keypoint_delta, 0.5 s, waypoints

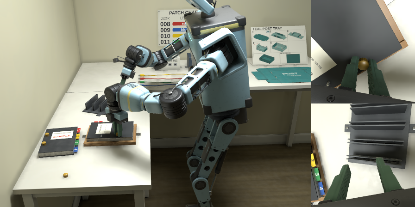R -211 707 1685, -40 90 -18, 2 20 98, 45. L -195 790 1338, 0 100 0, 69 0 -72, 17. Base. Camera 1692, -1 43 90, 100 2 0

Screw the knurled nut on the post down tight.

R500500500 L500500502469500508531500492 B500500500
